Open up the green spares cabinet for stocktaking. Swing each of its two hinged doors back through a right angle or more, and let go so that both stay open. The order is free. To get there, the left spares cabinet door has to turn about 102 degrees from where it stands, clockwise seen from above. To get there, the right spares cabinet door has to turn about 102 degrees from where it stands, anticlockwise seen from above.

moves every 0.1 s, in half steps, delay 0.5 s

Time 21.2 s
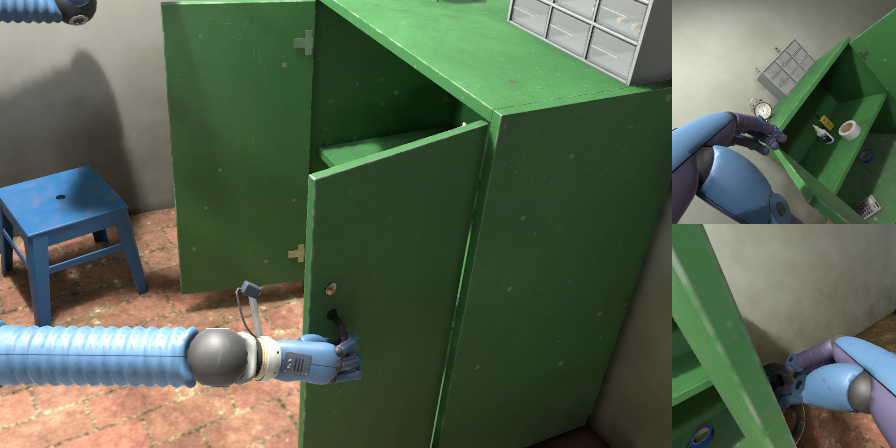C533 R512711480542547578590492457000t515538644i525550642m504547641r490563638e347698467 L395611653542591498410542506116t515527639i523389642m506389642r489388637e334659742

R507494493500498500500t500489499m500504500r500504500
R505494491t500491499m500502500r500501500 L496496500
R500484484498498496500t500493499r500498500
R491474475495498492500r500498500
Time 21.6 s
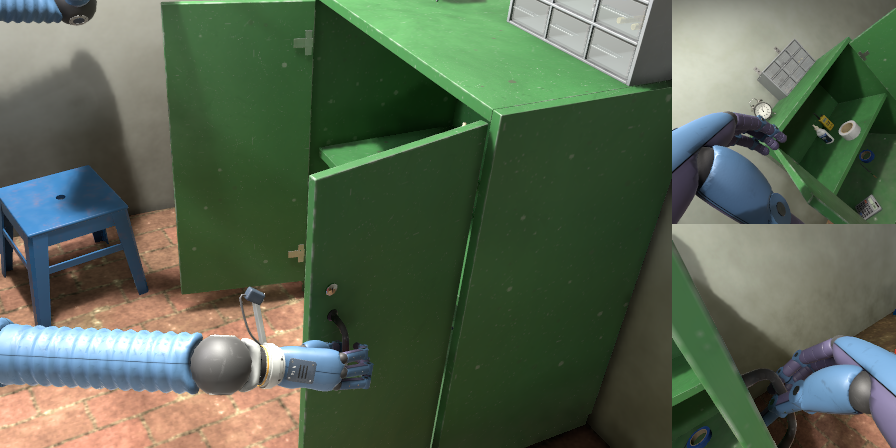C533 R514711478542547578590492457028t515521645i523563642m506565642r490578637e350696468 L395611654542591498410542506116t515527639i523389642m506389642r489388637e334659742

R478466462495498492500t500499499r500497500
R469466453t500503500r500497500
R457464436r500497500
R447462423r500497500
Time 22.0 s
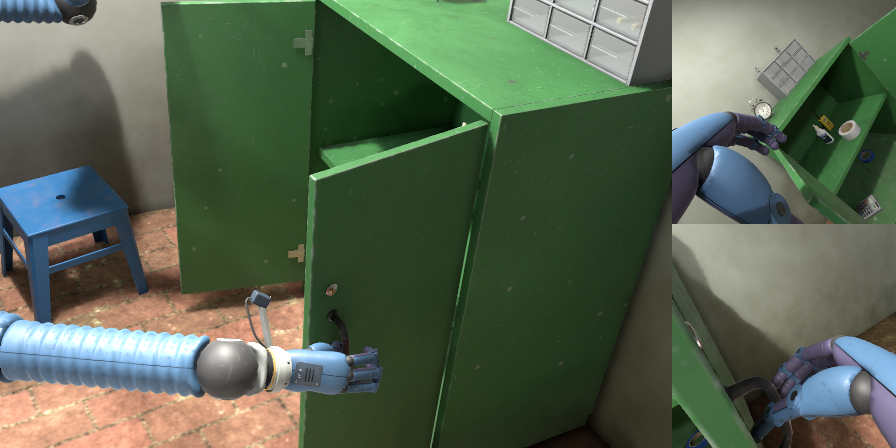C533 R515709474542547578590490458044t515510644i523569642m506569642r490581637e352694470 L395611653542591498409542506116t515527639i523389642m506389642r489388637e334659742

R441468422e461488454
R442476432r500497500
R450482445 L498498502
R462488462r500497500
